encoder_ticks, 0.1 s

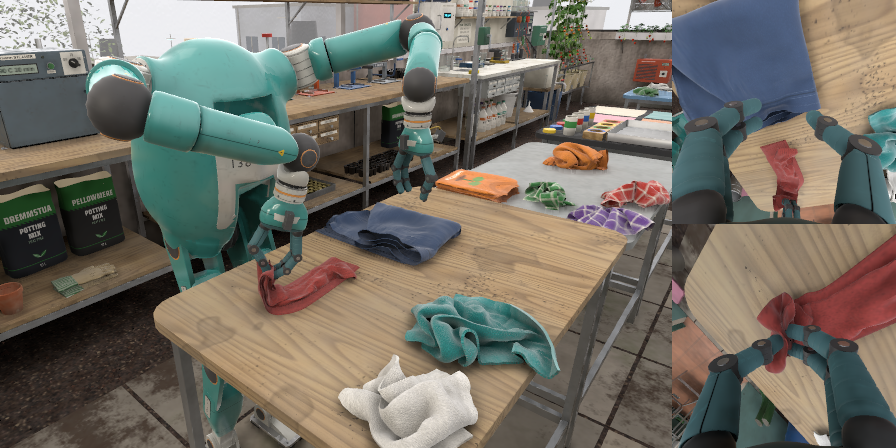R joints 92 47 -93 106 92 -86 18, 379 -151 870, -13 -25 -96, 47 83 -29, 1, tips 0 -8 142, 12 9 145, -12 10 145. L joints 103 68 -98 109 -79 71 44, 440 221 952, 0 0 -100, 97 -23 0, 49, tips 0 34 146, 12 -33 147, -12 -32 147. Torso joints 482. Base. Camera 1054 -641 1317, -65 65 -39, 71 71 -1
3098,2577,995,3259,3091,1074,2248,1,0,-8,142,12,9,145,-12,10,145,3222,2827,934,3284,1145,2854,2551,49,0,34,146,12,-33,147,-12,-32,147,482,0,0,2048

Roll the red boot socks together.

3114,2503,979,3192,3109,1018,2216,0,0,9,133,12,-6,138,-12,-5,138,3222,2827,934,3284,1145,2854,2551,49,0,33,146,12,-33,147,-12,-33,147,482,0,0,2048
